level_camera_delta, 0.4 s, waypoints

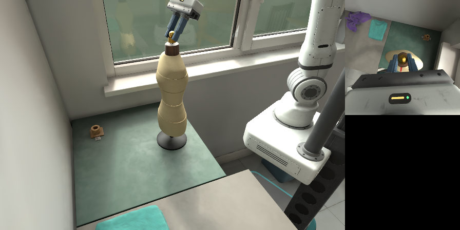R -1 244 743, -43 83 -36, -65 0 76, 25. Base. Camera 721, 0 61 79, 100 0 0

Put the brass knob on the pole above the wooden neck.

R500503500500499499521 B500500500
